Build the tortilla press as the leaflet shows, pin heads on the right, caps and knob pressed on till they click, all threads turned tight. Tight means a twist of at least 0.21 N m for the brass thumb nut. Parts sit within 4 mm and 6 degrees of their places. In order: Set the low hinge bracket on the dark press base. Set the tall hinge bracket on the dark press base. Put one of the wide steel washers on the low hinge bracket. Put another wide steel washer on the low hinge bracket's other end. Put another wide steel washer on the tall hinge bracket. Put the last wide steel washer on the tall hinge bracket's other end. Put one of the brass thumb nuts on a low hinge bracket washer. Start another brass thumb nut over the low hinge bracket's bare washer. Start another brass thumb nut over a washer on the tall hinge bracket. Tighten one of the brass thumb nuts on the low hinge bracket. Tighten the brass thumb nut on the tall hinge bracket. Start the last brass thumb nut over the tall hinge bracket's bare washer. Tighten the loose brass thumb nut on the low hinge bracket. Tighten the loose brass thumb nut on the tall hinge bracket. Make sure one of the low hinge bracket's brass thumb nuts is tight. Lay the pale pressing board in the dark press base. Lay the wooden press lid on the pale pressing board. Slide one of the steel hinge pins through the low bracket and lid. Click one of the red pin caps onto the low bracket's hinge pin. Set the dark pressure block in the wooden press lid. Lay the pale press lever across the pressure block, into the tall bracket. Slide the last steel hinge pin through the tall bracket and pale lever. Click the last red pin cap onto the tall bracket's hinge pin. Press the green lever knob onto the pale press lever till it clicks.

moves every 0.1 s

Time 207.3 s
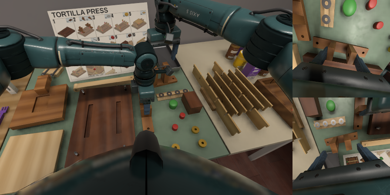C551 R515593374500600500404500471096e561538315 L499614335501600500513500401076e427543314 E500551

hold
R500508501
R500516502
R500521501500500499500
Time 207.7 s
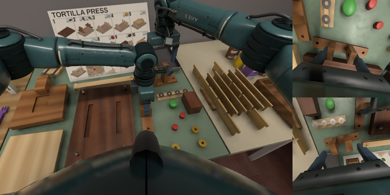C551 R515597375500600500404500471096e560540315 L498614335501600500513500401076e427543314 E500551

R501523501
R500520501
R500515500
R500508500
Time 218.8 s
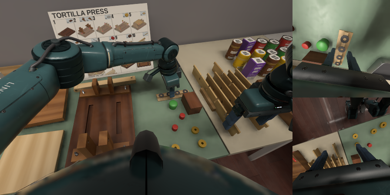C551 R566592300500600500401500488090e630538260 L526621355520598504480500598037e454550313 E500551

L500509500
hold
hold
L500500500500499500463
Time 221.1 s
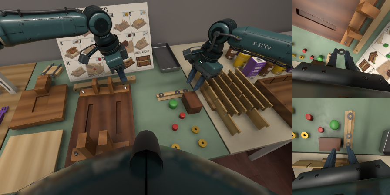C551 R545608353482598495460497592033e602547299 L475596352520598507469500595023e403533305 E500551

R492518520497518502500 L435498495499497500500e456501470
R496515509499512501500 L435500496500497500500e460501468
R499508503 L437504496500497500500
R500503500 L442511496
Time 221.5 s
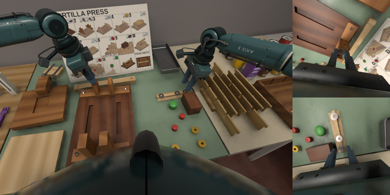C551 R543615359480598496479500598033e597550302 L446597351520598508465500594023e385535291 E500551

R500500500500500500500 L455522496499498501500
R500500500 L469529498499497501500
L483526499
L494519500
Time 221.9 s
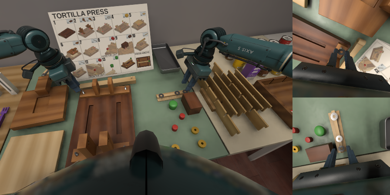C551 R543615359480598496479500598033e597550302 L431608350520598507462501593023e379539285 E500551

L499510500
L500503500
hold
hold
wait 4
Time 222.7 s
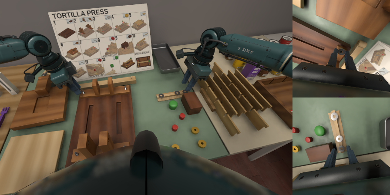C551 R543615359480598496479500598033e597550302 L431610350519598507462500593023e379540285 E500551

R501505499500501500497 L506500503501499499500
R502511499 L512501505
R502516499 L511502504
R500518500 L506503503
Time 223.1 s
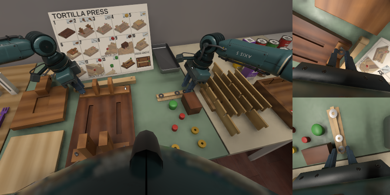C551 R543621358480598496480500598030e597552301 L435611351520598508461500592023e381541287 E500551

R499515500 L502503501
R500510500500500500470 L501503500
R500506500 L501503500
L500504500
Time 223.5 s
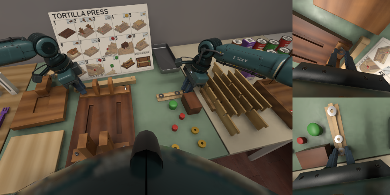C551 R543624359480598496480500598023e596554302 L435612352520598509461500592023e382541288 E500551

L500506500
L500506500
L500506500
L500507501
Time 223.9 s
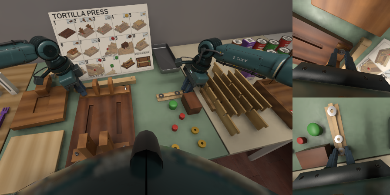C551 R543624359480598496480500598023e596554301 L435615352520598508461500592023e382542288 E500551

hold
L501500501501500500500
hold
hold
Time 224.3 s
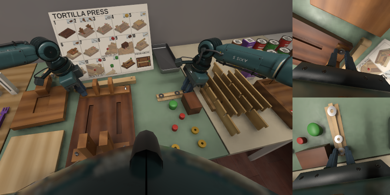C551 R543624359480598496480500598023e596554301 L435615352520598509461499592023e382542288 E500551

L501500500500500500510
hold
hold
hold
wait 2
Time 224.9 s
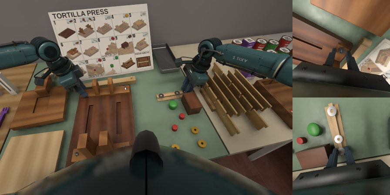C551 R543624359480598496480500598023e596554301 L435615352520598509461499592033e382542288 E500551

R501493500 L499491501
R501482499 L499480501
R503463497 L500470500
R507450494 L501466499
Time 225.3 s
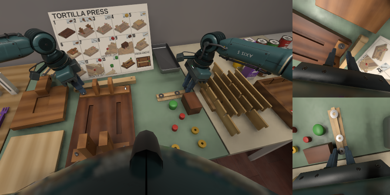C551 R544616358480598496480500598023e598551301 L435607352520598509461499592033e381540287 E500551

R513445489 L506466500500501499500
R519447484 L514468501
R527453478 L530476502500502498500
R532460473 L545485503500503498500e519491521
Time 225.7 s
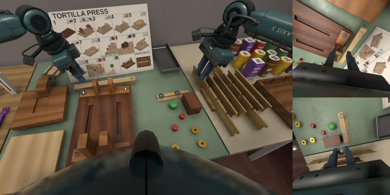C551 R552592351480598496480500598023e609541294 L442593352522597509463500593033e383536289 E500551

R532467472 L556494504500503498500e526492526
R528474475 L561498505501503497500e531496528
R520483482 L563500504501503497500e535501528
R512489490 L563499504501503497500e537501526
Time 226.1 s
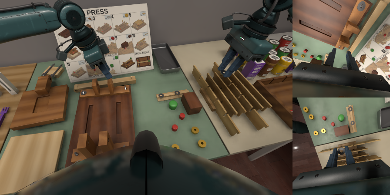C551 R563580341479598496480500598023e618537283 L468591354526596508468501595033e396534301 E500551

R506496495 L563500504501503497500e540501524
L564500504501503497500e545500523
L564500504501503497500
L563501504501503497500
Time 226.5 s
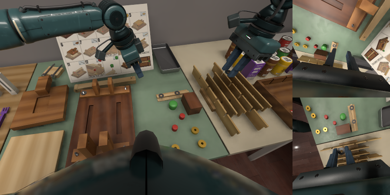C551 R565579339479598495480500598023e619536282 L497592355530595508472501596033e417534311 E500551

L562505503501503497500
L561509503501503497500
L557518504501503497500e550512504
L551527503502503497500e546517500
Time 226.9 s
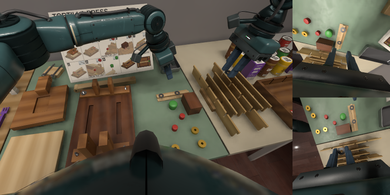C551 R565579339480598495480500598023e619536282 L521595356534594507476501597033e440539315 E500551

L537535503502502497500e536521498
L522538502501502497500
L510531501
L503520501501501499500
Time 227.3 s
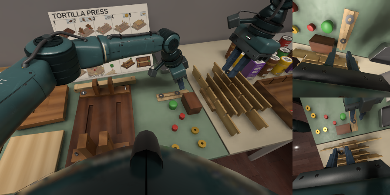C551 R565579339479598495480500598023e619536282 L536610357538592507480501598033e452548314 E500551

L500510501
hold
hold
hold
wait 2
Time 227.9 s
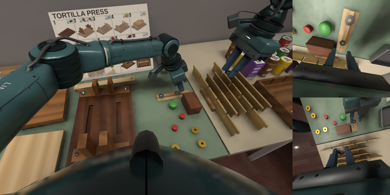C551 R565579339479598495480500598023e619536282 L536613357538592507480500598033e452550314 E500551

hold
L499506500500499500500
L498512501
L499518501500499500500
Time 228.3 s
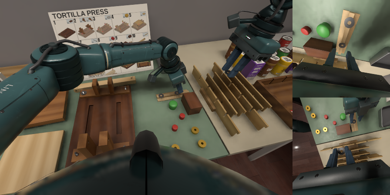C551 R565579339479598495480500598023e619536282 L535616357538592508479500598033e452551314 E500551

L500520500
L500517500
L500512500
L500507500
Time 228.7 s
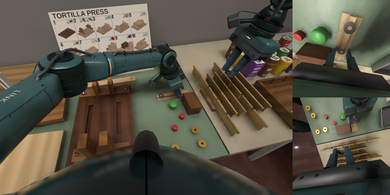C551 R565579339479598495480500598023e619536282 L535623357538592508479500598033e453555312 E500551

hold
hold
L500500499500500500467
hold
hold
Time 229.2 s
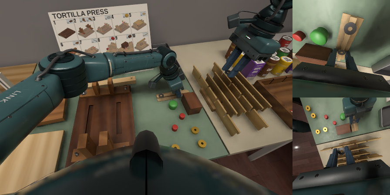C551 R565579339479598495480500598023e619536282 L535623357538592508479500598024e454556312 E500551

hold
hold
hold
L500489501
L500478501
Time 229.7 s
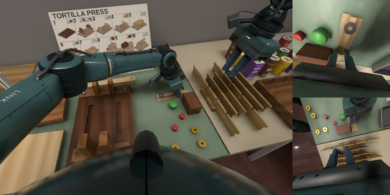C551 R565579339479598495480500598023e619536282 L535622357538592508479500598023e453555313 E500551

L499470500e494480505
R499500500 L496467500500501500500
R491503502 L484472500500503500500
R479508505500499500500 L471482499500505500500
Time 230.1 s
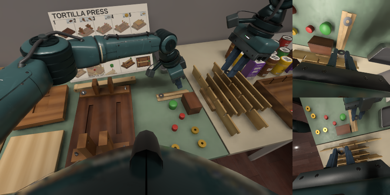C551 R563580340479598495480500598023e618536283 L532608357538592508481500598023e447547315 E500551

R462514509500497500500e482502524 L453491499500507501500
R449519511500497500500e473502531 L440497498499509501500
R442521512501497500500 L435500494499509500500
R441522512501496500500 L436501487499509500500e442499487
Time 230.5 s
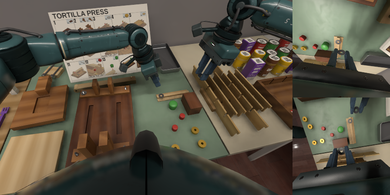C551 R543588344480598494476501597023e607538295 L508606356538592503493500600023e425546313 E500551

R441522512500496500500 L439501478500510500500e443496482
R441522512500496500500 L443501469500510501500
R440522513501497501500 L447501461499509501500
R441523512501497501500 L451501455499509500500
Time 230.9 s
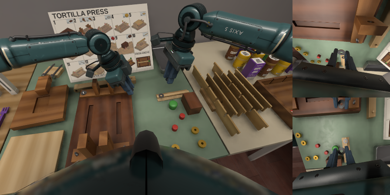C551 R517598350480598493470501595023e586543308 L483606343538593499507499600023e400544303 E500551

R441522512501496500500 L455501450499509500500
R441522512500496500500 L458501447499510500500
R446520512500497501500 L460501446499510500500e461494457
R454518510501497501500 L461501445499509500500
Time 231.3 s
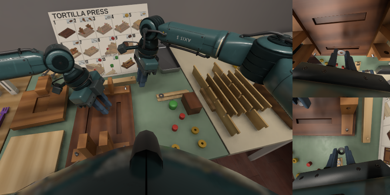C551 R491607355481598491465501594023e560548314 L463606320538592493520499598023e380543285 E500551

R467512507 L462501445499509500500
R480507504501499500500 L462502445499509500500
R492504503 L467502451499509499500
R498501501 L473504459499507499500
